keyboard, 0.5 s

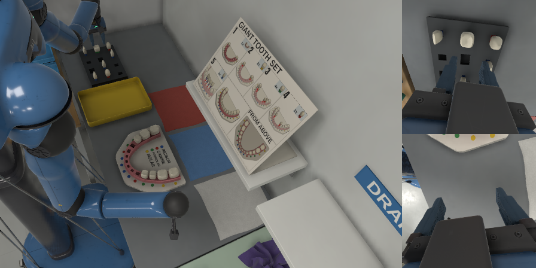R -2 1114 466, -12 93 34, 94 0 33, 94. L -397 1148 1344, 0 100 0, 93 0 37, 42. Base. Camera 1252, 9 81 58, 99 -10 0

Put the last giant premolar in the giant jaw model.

L> a18 f30 w20 q4
